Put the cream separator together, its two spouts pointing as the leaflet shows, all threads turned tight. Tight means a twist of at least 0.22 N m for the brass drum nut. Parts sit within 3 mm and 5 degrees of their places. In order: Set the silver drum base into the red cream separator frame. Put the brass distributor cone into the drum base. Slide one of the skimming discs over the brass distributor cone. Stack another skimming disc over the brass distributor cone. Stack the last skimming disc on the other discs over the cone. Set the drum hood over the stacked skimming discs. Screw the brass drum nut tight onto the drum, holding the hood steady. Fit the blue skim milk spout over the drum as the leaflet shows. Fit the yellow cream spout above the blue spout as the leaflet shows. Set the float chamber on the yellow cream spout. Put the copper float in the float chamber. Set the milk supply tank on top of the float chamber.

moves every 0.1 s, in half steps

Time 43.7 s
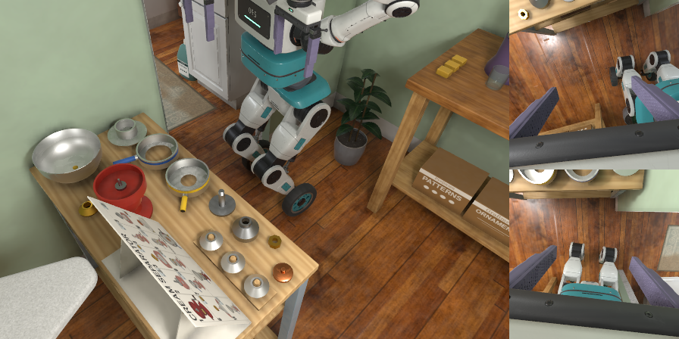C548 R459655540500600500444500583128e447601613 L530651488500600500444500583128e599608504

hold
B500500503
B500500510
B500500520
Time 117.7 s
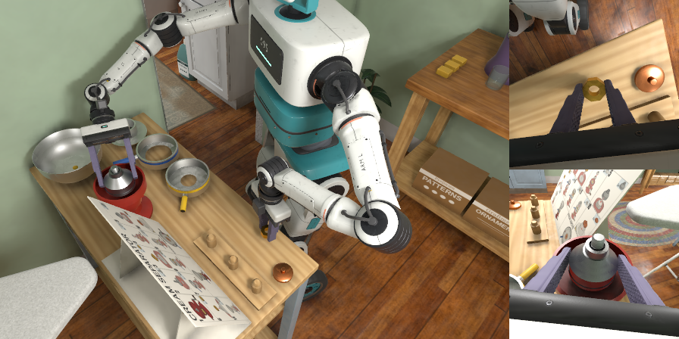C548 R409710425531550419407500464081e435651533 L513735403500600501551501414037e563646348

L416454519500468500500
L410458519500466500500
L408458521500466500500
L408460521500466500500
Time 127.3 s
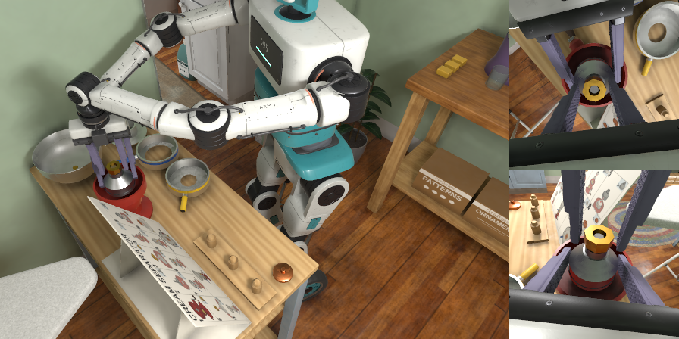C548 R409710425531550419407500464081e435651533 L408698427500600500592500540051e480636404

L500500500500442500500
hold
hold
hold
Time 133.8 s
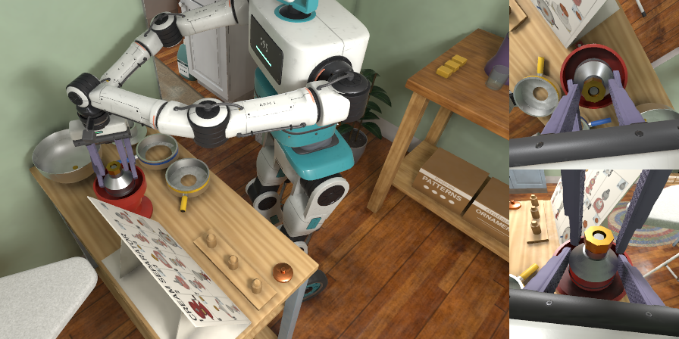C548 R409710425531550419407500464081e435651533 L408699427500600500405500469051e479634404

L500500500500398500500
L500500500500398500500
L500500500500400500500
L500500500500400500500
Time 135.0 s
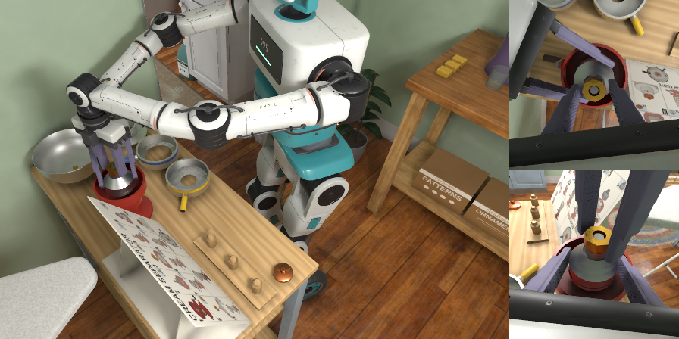C548 R409710425531550419407500464081e435651533 L408699427500600500593501463051e480635403

L500500500499398498500e500512508
L500500500499398498500
L501500502500398500500
L500498500500406500500
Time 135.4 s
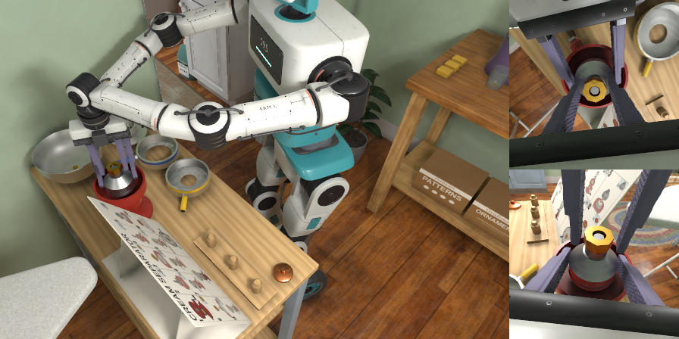C548 R409710425531550419407500464081e435651533 L408699427500600500591500540051e480637404

L501500498500442500500
hold
L500500500500498500500
hold
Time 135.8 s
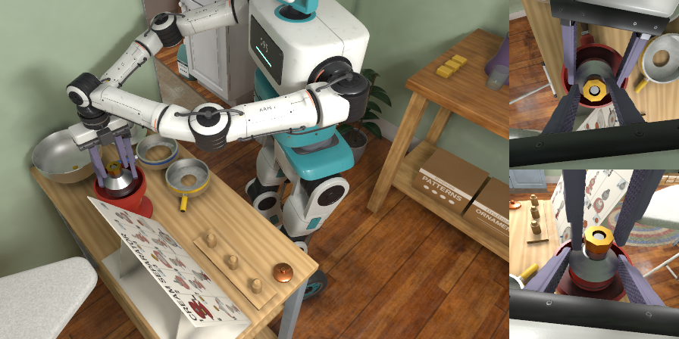C548 R409710425531550419407500464081e435651533 L408699427500600500578500563051e480637404

L501500502500500500460
L500500500500500500460
L500500500500500500460
L500500500500500500460
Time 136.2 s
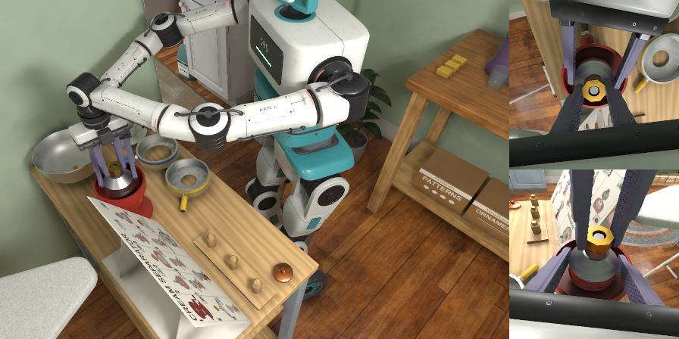C548 R409710425531550419407500464081e435651533 L408699427500600500578500563037e480637404

L500500500500502500490
L500500500500502500490
L500500500500500500490
hold
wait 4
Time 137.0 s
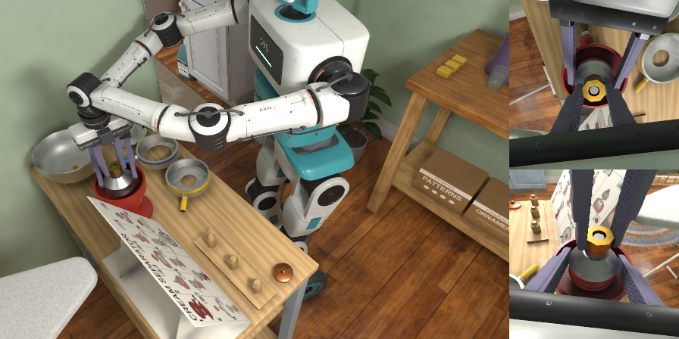C548 R409710425531550419407500464081e435651533 L408699427500600500578500562037e480637404

L500500500500544500500
L500502500500586500500
L500502500500600500500
L500502500500602500500
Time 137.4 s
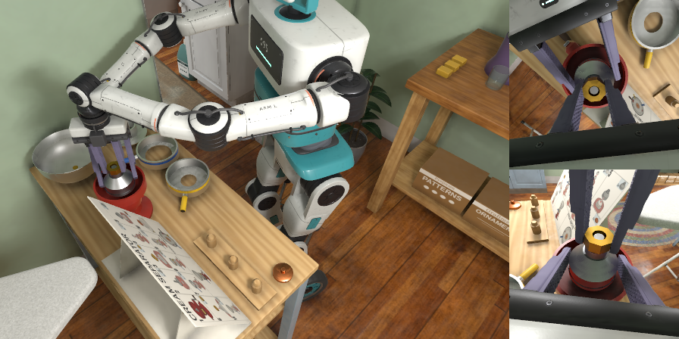C548 R409710425531550419407500464081e435651533 L408699427500600500600500505037e480636404

L500504500500602500500
L500504500500602500500
L500506500500602500500
L500506500500602500500
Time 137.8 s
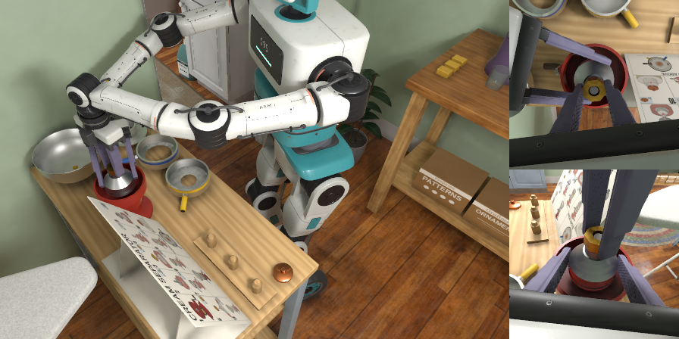C548 R409710425531550419407500464081e435651533 L408699427500600500574500433037e480635404

L500506500500602500500
L500506500500602500500
L500506500500600500500
L500506500500600500500
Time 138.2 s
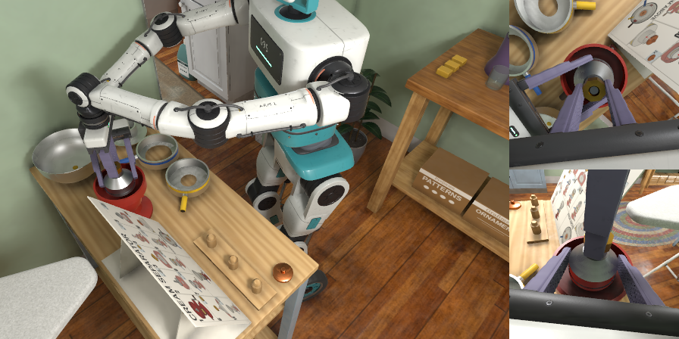C548 R409710425531550419407500464081e435651533 L408699427500600500505500400037e479634404

L500506500500602500500
L500506500501602502500
L500506500501602502500
L500506500500602500500
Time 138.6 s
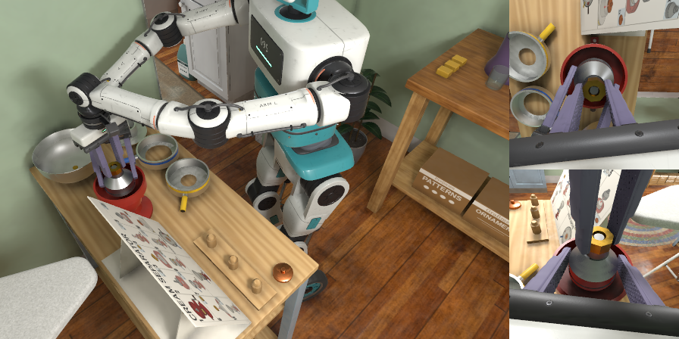C548 R409710425531550419407500464081e435651533 L408699427500600500433500426037e480634404

L500506500500602500500
L500506500500602500500
L499506498500602500500
L499506498500602500500
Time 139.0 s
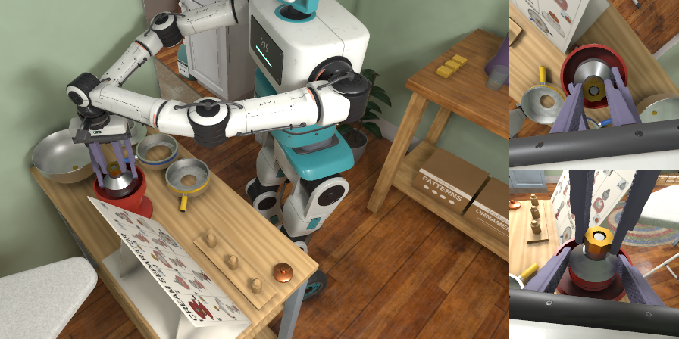C548 R409710425531550419407500464081e435651533 L408699427500600500400500495037e479633404

L499506498500602500500
L499506498500602500500
L499506498500602500500
L499506498500602500500
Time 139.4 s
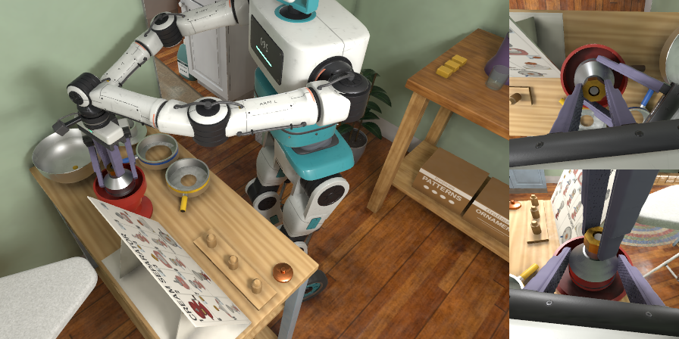C548 R409710425531550419407500464081e435651533 L408699427500600500426500568037e479633404

L499506498502600499500
L499506498500600500500
L500506500500602500500
L500506500500596500500
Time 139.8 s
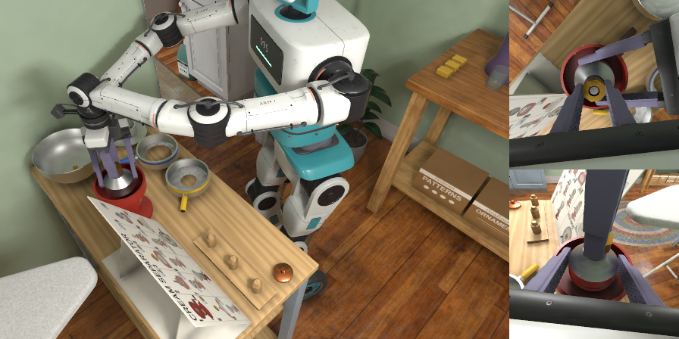C548 R409710425531550419407500464081e435651533 L408699427500600500494500600037e480633403

L500506500500558500500
hold
L500506500500502500500
hold
L500506500500500500514
hold
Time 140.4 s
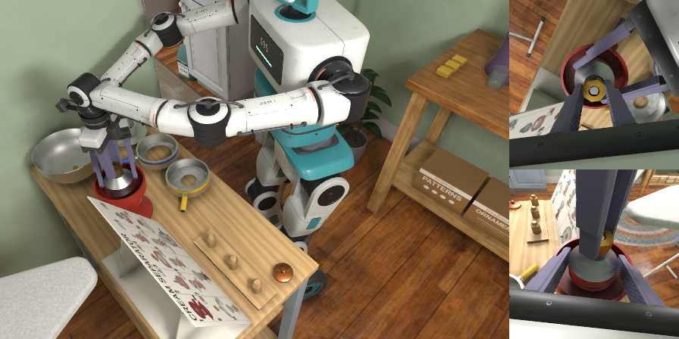C548 R409710425531550419407500464081e435651533 L408699427500600500512500599037e480632403

hold
hold
hold
hold
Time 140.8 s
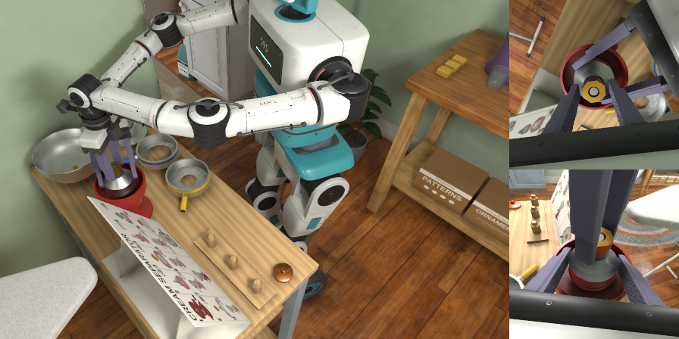C548 R409710425531550419407500464081e435651533 L408700427500600500512500599051e480633403

L499498498
hold
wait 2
L500500500500456500500
L500500500502412499500
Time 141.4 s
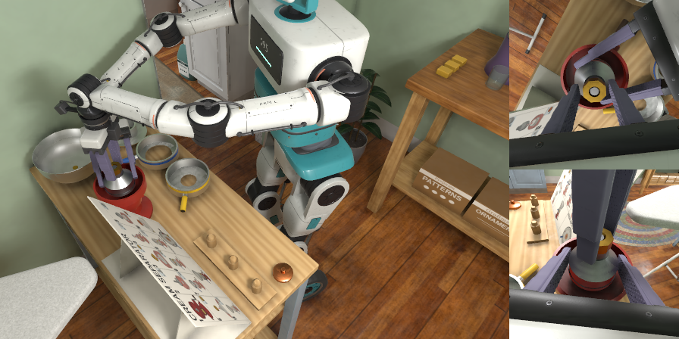C548 R409710425531550419407500464081e435651533 L408700427500600500498500600051e480633403

L500500500502400499500
L500500500500400500500
L500500500500398500500
L501500502500398500500
